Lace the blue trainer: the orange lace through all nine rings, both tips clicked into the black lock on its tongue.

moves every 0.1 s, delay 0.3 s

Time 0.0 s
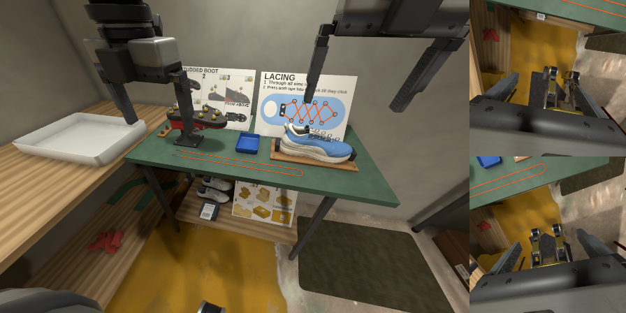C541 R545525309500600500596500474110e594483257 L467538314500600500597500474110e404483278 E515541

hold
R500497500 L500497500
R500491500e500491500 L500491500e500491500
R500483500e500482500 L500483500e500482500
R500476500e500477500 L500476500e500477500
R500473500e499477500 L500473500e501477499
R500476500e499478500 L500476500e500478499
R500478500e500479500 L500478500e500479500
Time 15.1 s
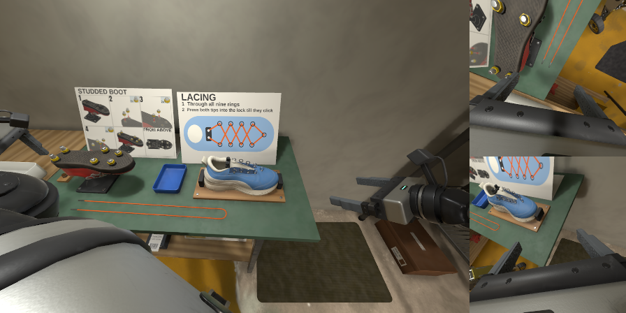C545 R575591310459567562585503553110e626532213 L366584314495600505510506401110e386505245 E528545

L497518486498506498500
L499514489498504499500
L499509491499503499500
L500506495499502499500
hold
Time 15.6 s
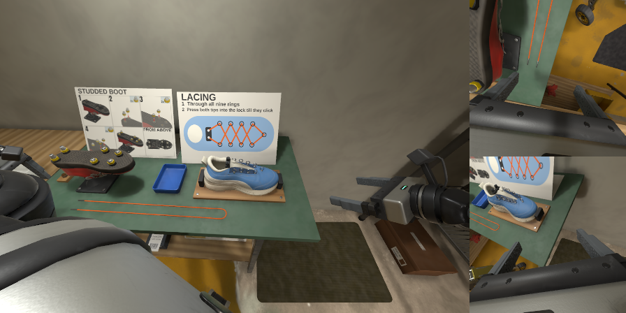C545 R576591310459567562585503553110e626532213 L363596305499600501497501400110e384510243 E528545

hold
hold
R500500500500500500460 L501508508500500500460
R500500501500500500460 L502518518500501500460
R500501502500500500460 L502527526501502500460
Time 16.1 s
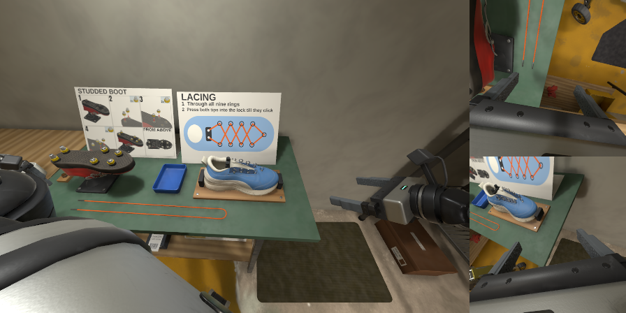C545 R575591310459567562585503553110e626532213 L363598303500600500495500400110e384510242 E528545

R500501502500500500460 L503532529503502500460
R500501502500500500460 L503536529506501500460
R500501502500499500473 L503537527507501500479
R500502502 L502533522507501500500
L501526517506501500500
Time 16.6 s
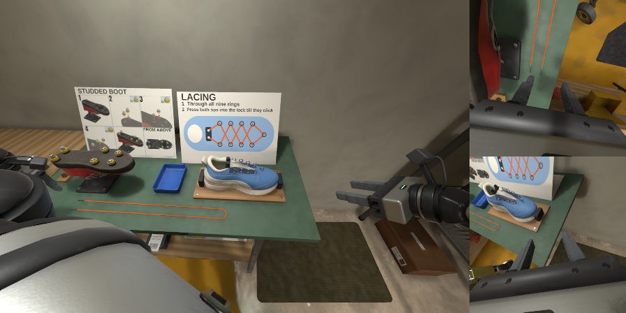C545 R576591311459567562585503553030e626533214 L364611314501600503492503400029e381519255 E528545

R500500501 L500514509
L500505503
hold
hold
hold
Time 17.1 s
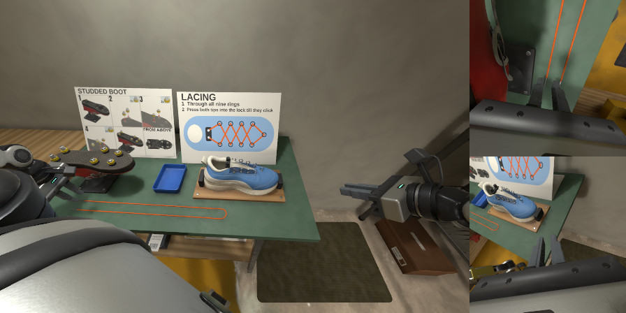C545 R575592312459567562585503553013e626533215 L365624323501599512491512401018e380525262 E528545

hold
L500509502500497500497
L500518503500494500500
L500519503500495500500
L500515502500497500500
L500511501
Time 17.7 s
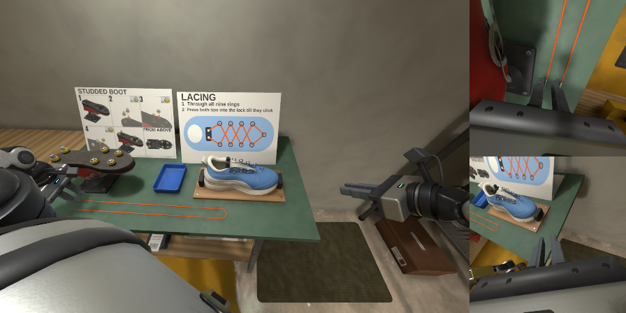C545 R575592312459567562585503553013e626533215 L365628324501599512495512401015e380526265 E528545

L500508500
L500504500
L500502500
hold
L500502500500500500485
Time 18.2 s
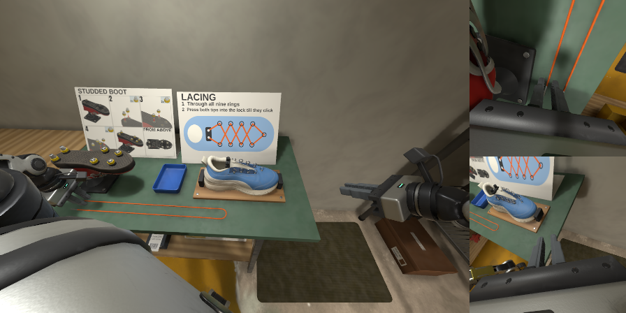C545 R575592312459567562585503553013e626533215 L365633324500599512498512401015e380528268 E528545

hold
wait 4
L503489497
L508475494
L519464491500498500500
L530460491499496500500e502475474
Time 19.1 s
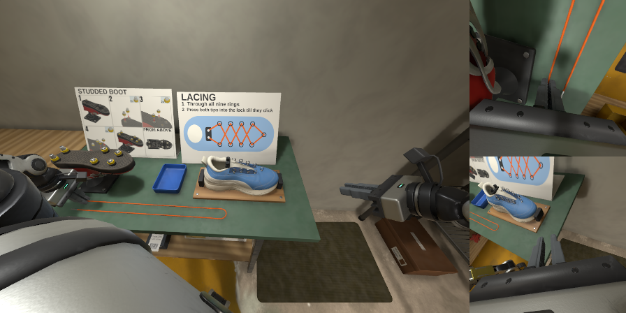C545 R575592312459567562585503553013e626533215 L365633324500599512498512401004e380527267 E528545

L541460492498495499500e503477477
L548463492498494498500
L555471493498492498500
L559480496498490498500
L562489499497488498500e500498511
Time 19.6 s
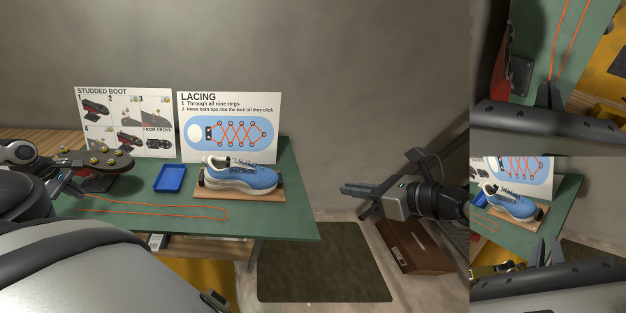C545 R575592312459567562585503553013e626533215 L380613320500599511504511401004e381515255 E528545

L563496501497488497500e498506519
L564499502498487497500e499511528
R500500500 L564499502497487497500e500515535
L564499502497487497500e501520539
L564499502498487497500
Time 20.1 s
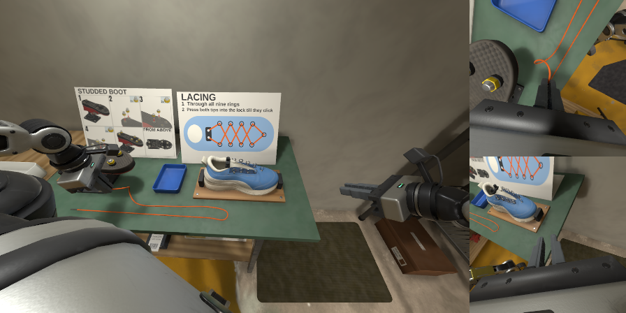C545 R576592312459567562585503553013e626533215 L411605319502600507524506403004e382514262 E528545

L564500502498487497500
L564500502498487497500
L563501501498486497500
L563502500498486497500
L564503500498486496500
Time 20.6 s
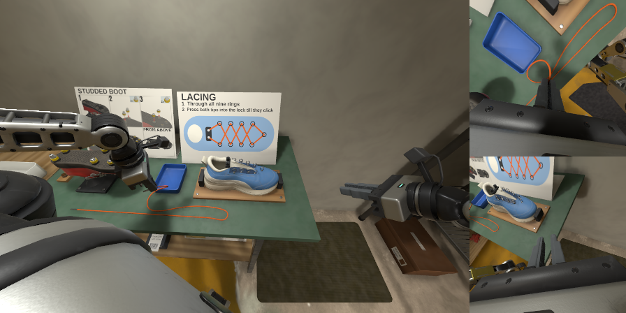C545 R576592312459567562585503553013e626533215 L446605320505600503546501411004e386527287 E528545

L564503500499487496500
L564503500499487496500e547526543
L564504499499486496500e552522539
L564504499499486496500
L563504499499487496500
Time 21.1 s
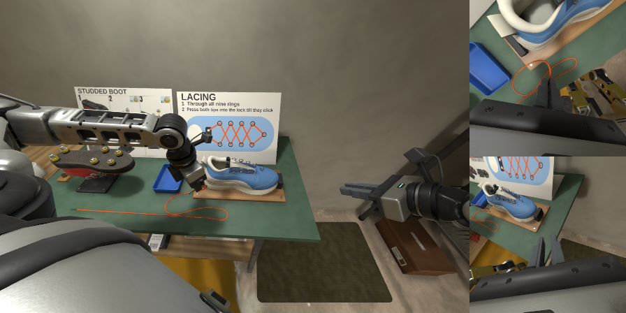C545 R576592312459567562585503553013e626533215 L479606320510599502566495425004e406543313 E528545

L564504499499487496500
L563504499500487496500
R500500498 L562504502500485496500
R500500496 L561503506500483495500
R499500491 L558502513500480494500e548507501
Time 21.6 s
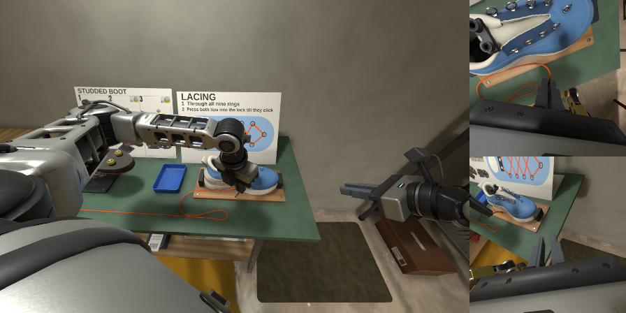C545 R576592312459567562585503553013e626533215 L514608320516599503582489444004e436554326 E528545

R499501487 L553502521501478493500
R499503484501502500500 L543502532502478493500
R498506482501505501500 L534502541502480494500
R496510483501509502500 L520503549501486496500
R494513486501511503500 L508504553501493498500
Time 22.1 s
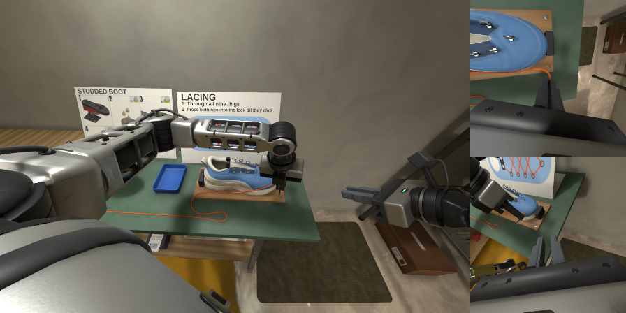C545 R575592307459567562585502553013e626533210 L544610327522597510595481475004e461558327 E528545

R487513493501513504500 L497505552500497500500
R481511502502514504500 L491503546500499502500
R473506515502512504500 L486501531499500505500
R468502524502510503500 L483498515498500507500e501491503
R465500527501508503500 L482497507497499508500e501491503
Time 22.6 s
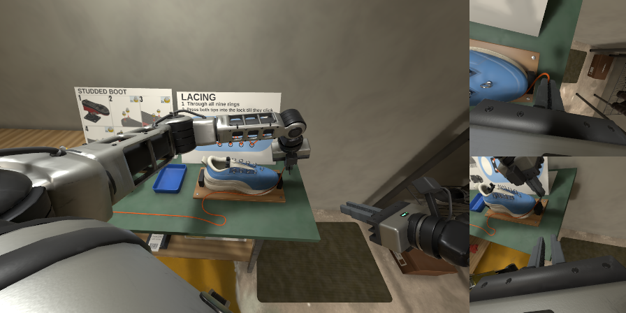C545 R571598301468564570593506536013e626542205 L551612352523596515597478493004e468557326 E528545

R465500527501508503500 L481498505497499509500e500492502
R465500527501508502500 L483498504497500508500
R465500527501508502500e476523544 L483498504497500508500
R465500527501508502500e474520542 L482497505497499508500
R465501527502507502500e470520539 L483497505498499508500
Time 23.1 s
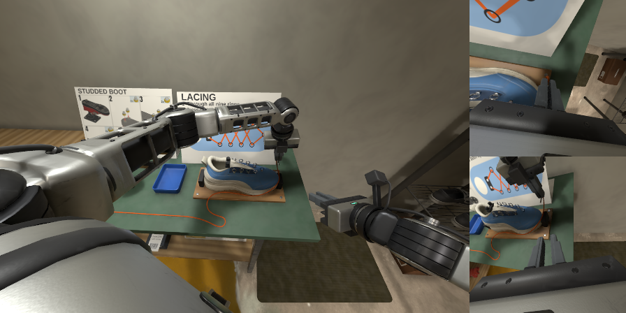C545 R554599313477560576597511520013e618558226 L542611359510599511599491494004e469553327 E528545

R467502526502507502500e468519535 L483498503498499508500
R470504525501507502500e467516531 L484498501497499508500
R477508521501506501500 L487500498497499507500
R485513518501505501500 L491501495498500506500
R490516516500504501500 L492503493499500505500
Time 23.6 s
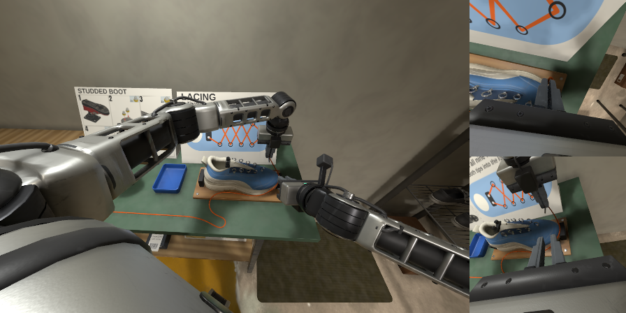C545 R535599328486558580599514507013e602568246 L533610361496600506600505495004e470550328 E528545

R491516516500504501500 L493503493499500504500
R491516516501504501500 L492503493498499505500
R492515515501503501500 L494502493498499504500
R496509509 L497502495499500503500
R499502503500501501500
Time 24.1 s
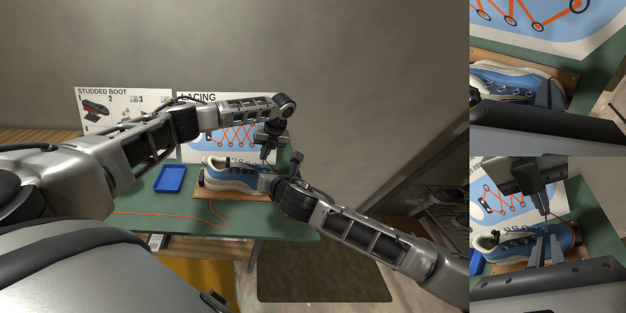C545 R528607337492557582599516498013e591574252 L528611358486599502599514496004e470551328 E528545

L500500500
hold
L500500499
R501500501 L501500495
R503500502 L501500490
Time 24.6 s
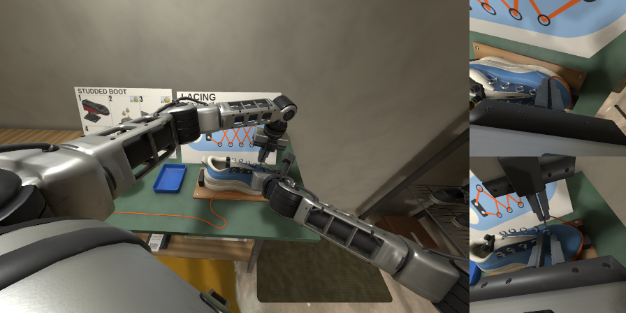C545 R526610340494557582598518495013e588576253 L526611356482598501598518496004e470551327 E528545

R503500504 L501500488
R501500505 L500500489
R500500505 L500500490
R500501505 L499500490
L500500493
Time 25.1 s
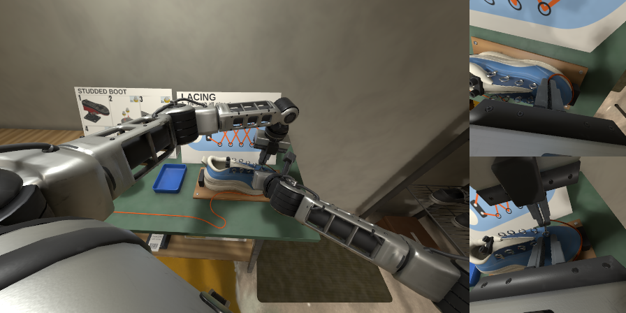C545 R527610342494557582598518496013e588575253 L527611352482598501598518496004e468552328 E528545

R500500501
hold
R500500500500500500487
hold
hold
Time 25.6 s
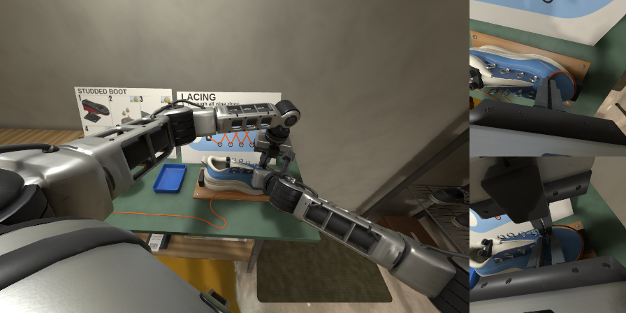C545 R527610343494557582598518496013e587575254 L527611349482598501598518496004e468553328 E528545

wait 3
L499500500500500500510
L499500500500500500509
L500500500
hold
R500499498 L500497501
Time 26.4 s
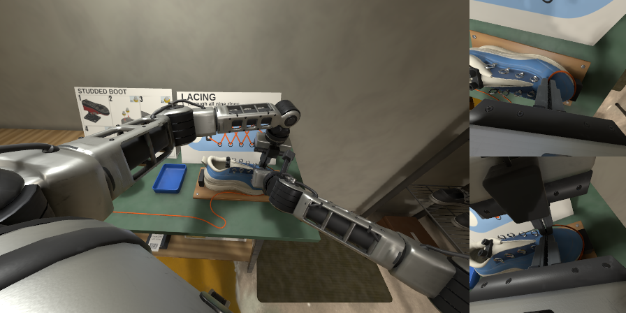C545 R527610343494557582598518496004e587575254 L527611349482598501598518496014e467553328 E528545

R500499495e503497500 L500491501
R500498493 L500488500
R499497492 L500490496
R499496492 L500494492
R500493493 L500497488
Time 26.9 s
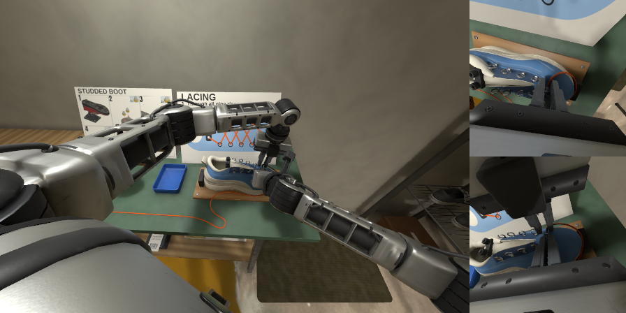C545 R527610342494557582598518496004e589575253 L527609349483598501598518496013e467552328 E528545

R500492493 L499500487
R500492494 L499502488
R500495497 L500502492
R500498499
hold
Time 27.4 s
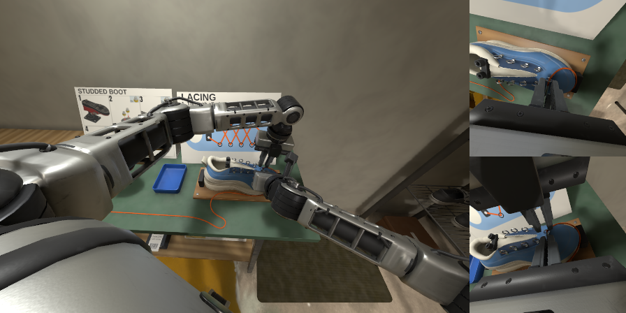C545 R527607338494557582598518496004e590575252 L527607344482598501598518496013e466552328 E528545

L500500500500500500487
hold
R500500500
hold
hold
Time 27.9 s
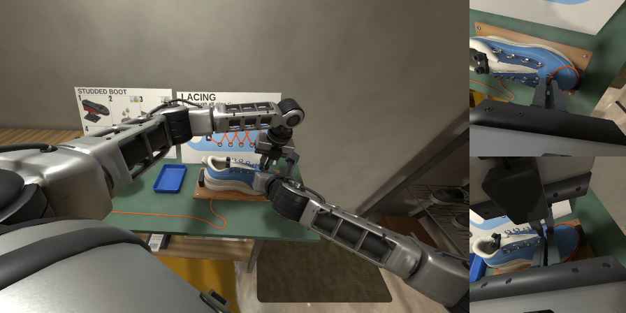C545 R527606337494557582598518496004e590574252 L527607343482598501598518496004e466552328 E528545

hold
R500500500500500500510
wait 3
R499499495501501500500 L497498500502500500500
R496496487504501500500 L492494500506500500500e489495503
R493495483507501500500 L486492500510500500500e482493504
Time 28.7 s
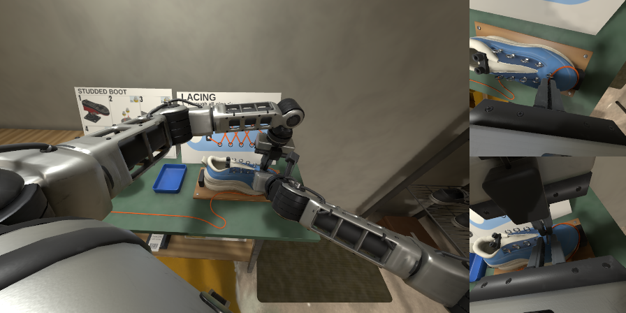C545 R527606337493557582598518496013e590574252 L527607343482598501598518496004e466552328 E528545

R491495485510502500500 L481491500515501500500e478494504
R490499492512502500500 L484493506518501500500e482494503
R489505500513502500500 L494496519518501500500
R491510505511502500500 L502502523516500500500
R493514506509502500500 L503511514513500500500
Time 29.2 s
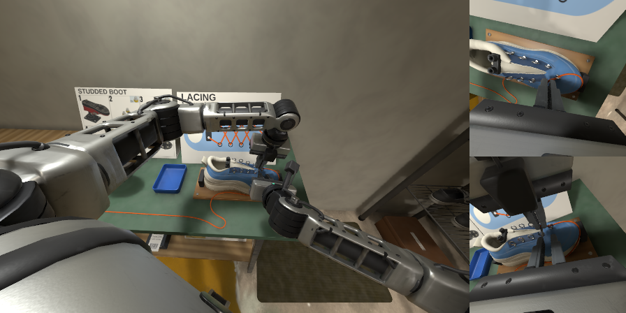C545 R524604331495547588598518495013e589580248 L520604343483597519598518498004e457549330 E528545

R495512505506501500500e491506499 L502512504509501499500
Re497501501
hold
R500500500
hold
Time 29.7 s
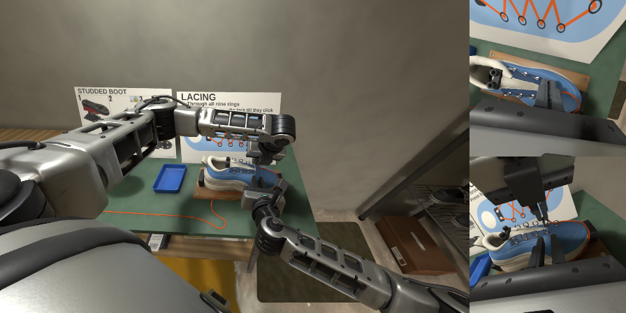C545 R520609333498532595598519496013e584585246 L520607350484590541598517502004e458551329 E528545

L500501498
L500503494
L499505491
R501500500 L499505490
R501500503 L499504492497499501500
R501500506 L500504495491500501500
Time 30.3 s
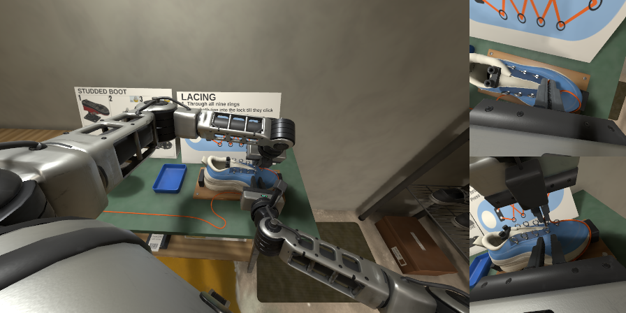C545 R520609333498532595598519496013e584585246 L520608348484590541599517501004e457551329 E528545

R500500509 L501503499486500501500
R501500511 L500503500485500501500
R501500511 L500502499485500501500
R501499510 L500502499485500500500
R500499507 L500501500488500500500
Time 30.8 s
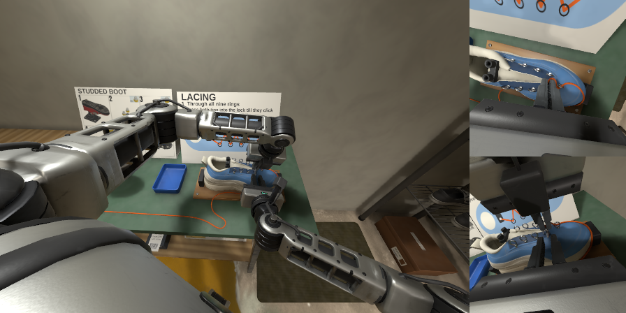C545 R520610337498532595598519496013e583585247 L520610345482595525598519499004e458552329 E528545

L500501500
hold
hold
R500500500500500500487
hold
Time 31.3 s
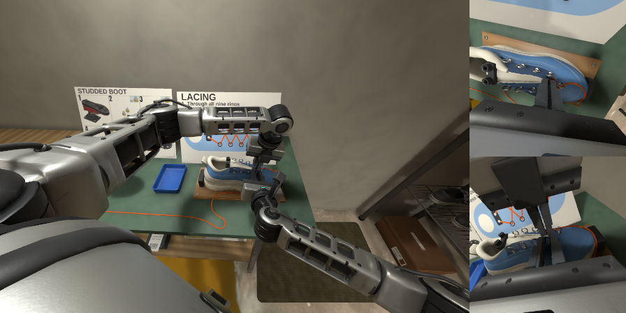C545 R520609340498532595598519496013e582584249 L520610345482598510598519496004e459553329 E528545

hold
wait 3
L500500500500500500510
L500500500500500500508
L502499500
R501501497 L502495500
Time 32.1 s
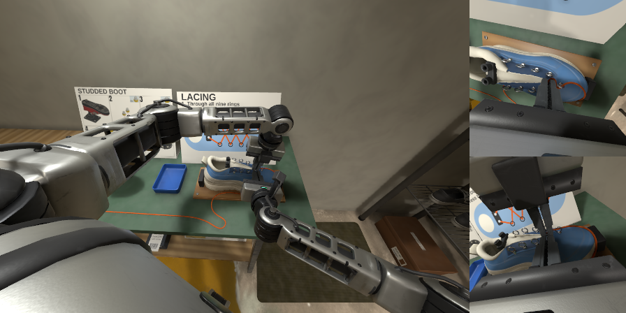C545 R520609339498532595598519496003e582584249 L520610345482598510598519496006e459553329 E528545

R500501493 L502489501500500500500
R499500490499500500500 L501488499
R499499489498499500500 L500490496
R499496487498499500500e508497498 L499492490500499500500
R499495484496498500500 L499493484499498499500
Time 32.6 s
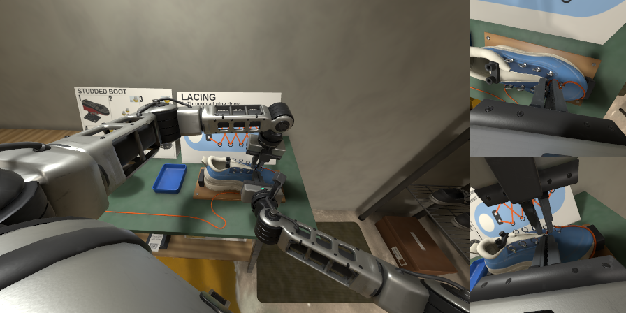C545 R520609338498532595598519496003e582585247 L520607345481598510598519496012e459551329 E528545

R501494481489495499500 L500502475499496499500e497501500
R503494480483492499500 L500511469498495499500e498507498
R503495484486493499500 L501512475498496499500
R501497489492496499500 L501507485499498499488
R500499495 L501503493
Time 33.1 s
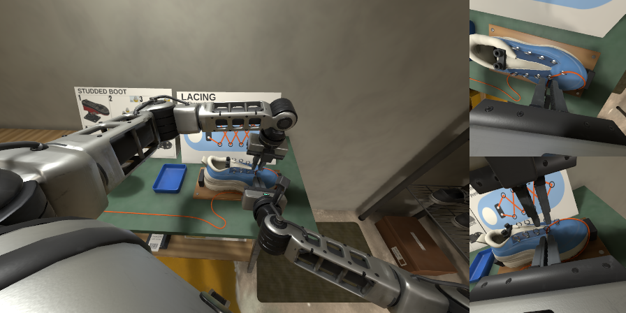C545 R520607329493543590598518499003e590580247 L520605337482598508598518500012e458552329 E529545

R501500499
L500500499
hold
hold
R500499501501500500510
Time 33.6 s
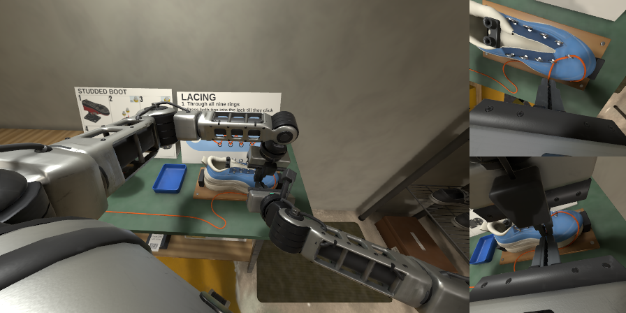C545 R521606325489553584599517502003e592578247 L520608331483598507599517502003e457554328 E528545

R500500501500500500508
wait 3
L500500500
R500496500 L500496503499500500500
R498490498498500500500 L498489508497500500500
R495484503493501499500 L496485519493500499500
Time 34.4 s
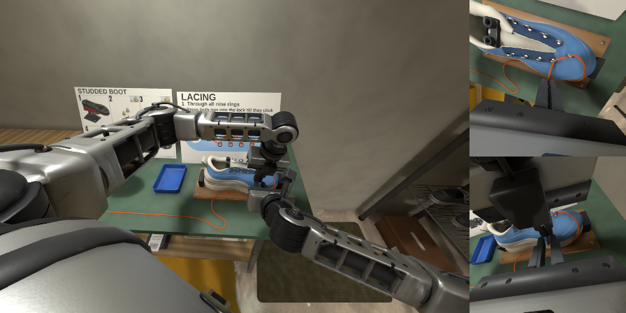C545 R521606325489553584599517502011e592578247 L520608331483598506599517502003e457554328 E528545

R491483515487502498500 L494488534488501498500
R489487525484502498500 L493493545484501498500
R489493529485501498500 L492498549484501498500
R491498529487501499500e477481526 L493504545487501499500
R494503527490501499500e479484521 L494513536491501499500
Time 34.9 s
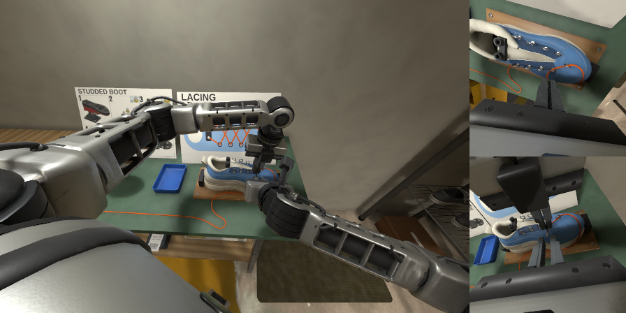C545 R518600329491563577599515499011e586572258 L518603341485599493599515499003e457550330 E528545

R496508524493500499500 L495520524494501499500
R498513521496500500500 L494524509
R500513516 L495521499
R501508508 L497512497
R500503502 L499504498500500500500
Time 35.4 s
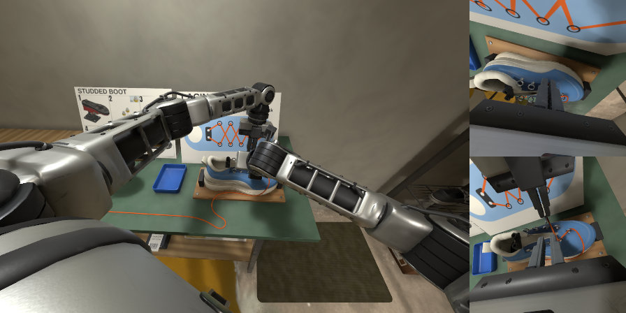C545 R514601343494577563599512495011e576565267 L515608359487595473599512495003e466551328 E528545

hold
hold
R500501503 L499497496
R500503507 L499495492
R499505508 L499493490
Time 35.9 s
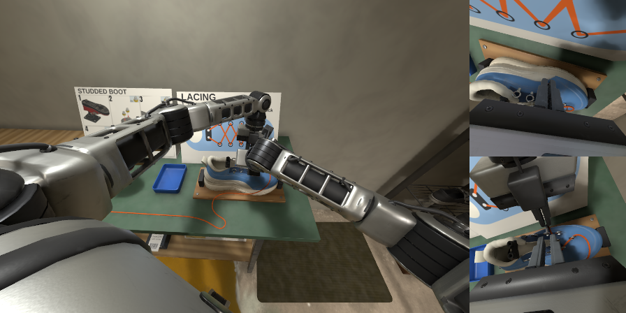C545 R514604346494577563599513494011e574566267 L514613358487596474599512494003e465552328 E528545

R499505506 L500494490
R500503503 L500496493
R500501501
hold
R500500500500500500489
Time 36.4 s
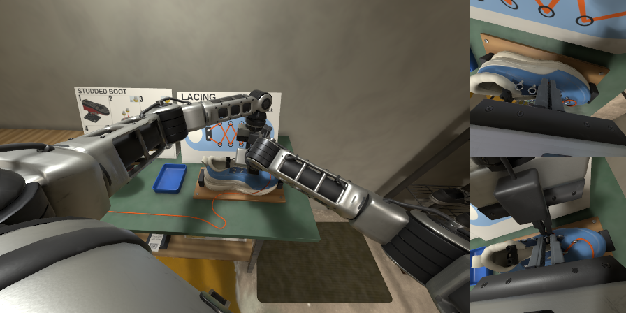C545 R514606349494577563599513494011e572566268 L514610354487596474599512494003e461552329 E528545

R500500500
hold
hold
hold
hold
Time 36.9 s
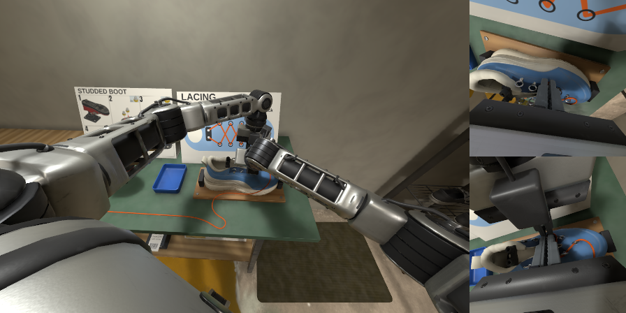C545 R514606350494577563599513495003e572566268 L514610354487596474599512495003e461552329 E528545

L500500500500500500510
L500500500500500500508
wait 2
R499499498502500500500 L500497501
R499498495506500499500 L500492501
R500497493509501499500 L500489500
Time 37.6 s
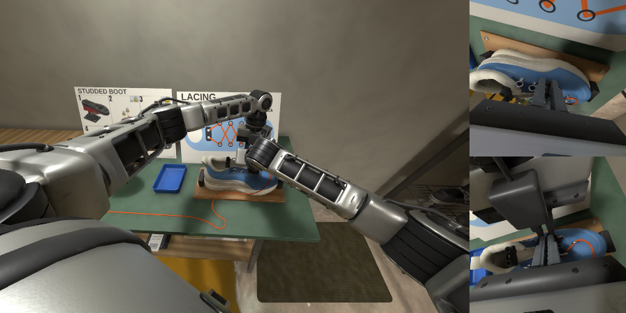C545 R514606350494577563599513494003e572566268 L514610354487596474599512495011e461552329 E528545

R500495492509501500500 L500490497
R500493492509501500500 L500492493
R500493493509501499500 L500495489e493498501
R499493494510501499500 L500497488e494499501
R500494494510501500500 L500499489e495499501
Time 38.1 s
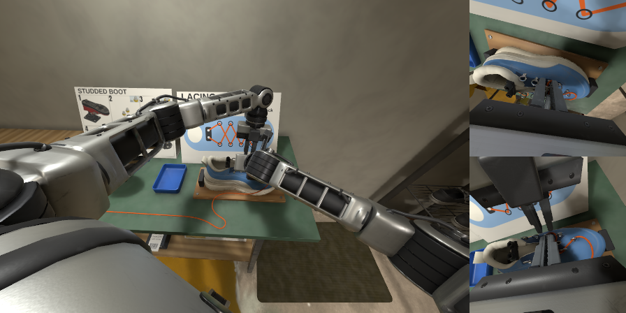C545 R514604346495568573599513495003e576569264 L514606353487596474599512495011e460551329 E528545

R500496496508501500500 L500501492
hold
hold
R500500500 L500500500
L500500500500500500489
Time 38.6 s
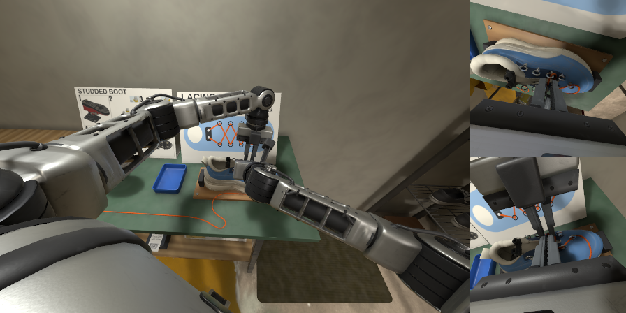C545 R514601344497557582599513495003e578572262 L514605348487596474599512495011e457551329 E528545

hold
L500500500
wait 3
R500500500500500500510
hold
hold
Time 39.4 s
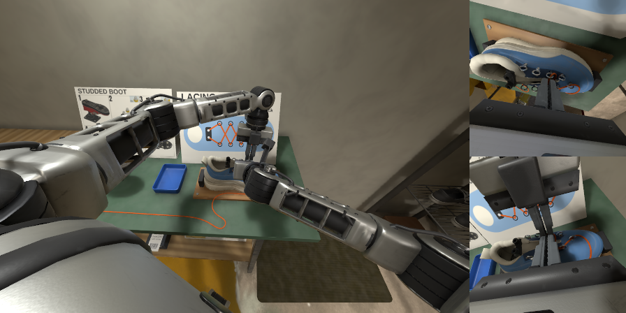C545 R514601344497557582599513495003e578572262 L514605348487596474599512495003e457551329 E528545

hold
R499499496501500500500 L500499501501500501500
R498498490503501501500e504502497 L499498502505501501500
R496498487505501502500 L497497503509501502500
R495500490507501503500 L495497503513501503500
R493503492509501504500 L494498502516501503500
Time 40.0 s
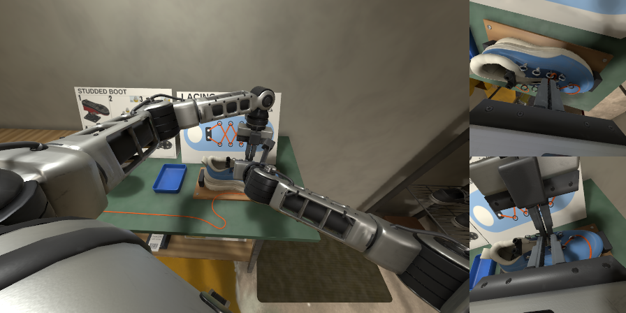C545 R514601343497556583599513495013e578573261 L514605348486596475599513495003e457550329 E528545

R493504493510502504500 L494498502517502503500
R494504493510502504500 L494497502516502503500
R494504494510502504500 L495497502516502504500
R494504494509501504500 L495497501517501504500
R493505494509501503500 L494497501517501504500
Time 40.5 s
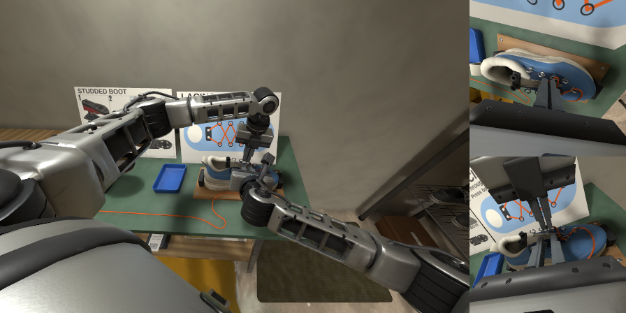C545 R511602338496543590598520495013e578579256 L511604350481598501598519496003e452549330 E528545

R494507495509502503500 L494500499515502503500
R494510498508501503500 L495505496513502503500
R497510500506501502500 L497507495510501502500
hold
R499501500
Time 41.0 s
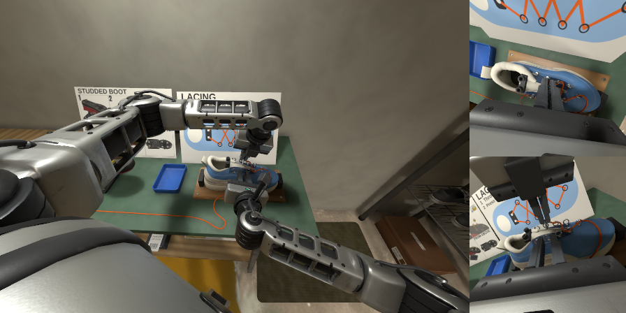C545 R507605335496527596596527496013e574586251 L508603350476592530597526500003e450549330 E528545

hold
L500500500
L500501498
L499502494
L498503491500500501500
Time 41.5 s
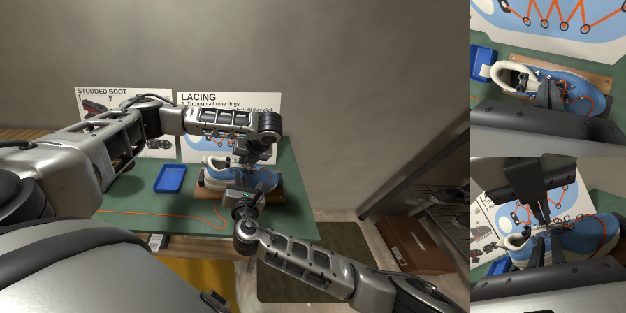C545 R507607335497523597596528496013e573587250 L508604349474590536596527501003e450549330 E528545

L498504490
R501500502 L499504491497500500500
R501500505e501496504 L500503495493500501500
R501499507 L500502498490500501500
R501499508 L500502499489500501500
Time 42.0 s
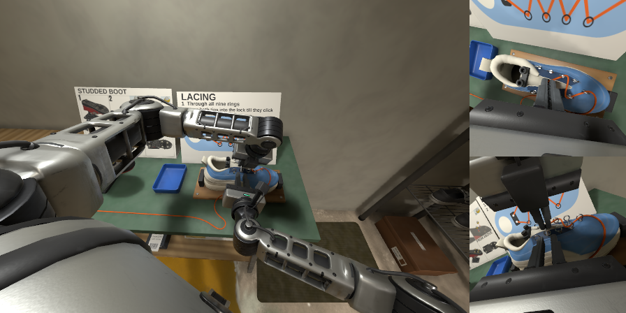C545 R507607335497523597596528496013e573587250 L507606345474590535596528500003e450551329 E528545

R501500506 L500502499492500501500
R500500503
R500500501 L500500500499500500500
hold
R500500500500500500487
